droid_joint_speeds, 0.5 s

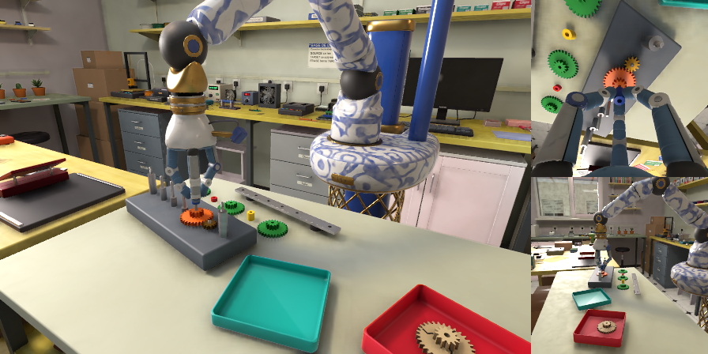R joints 6 43 -9 83 7 55 -8, 586 -114 94, 0 0 -100, 99 -16 0, 10, tips 0 -14 146, 11 7 146, -11 6 146. Torso joints 567. Camera 945 296 327, -77 -53 -36, -57 82 1

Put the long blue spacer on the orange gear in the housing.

[0.00, 0.05, 0.01, 0.01, 0.01, -0.06, 0.00, 0.92, 0.000, -0.016, 0.006, 0.023, 0.011, 0.011, -0.025, 0.012, 0.012, 0.000]
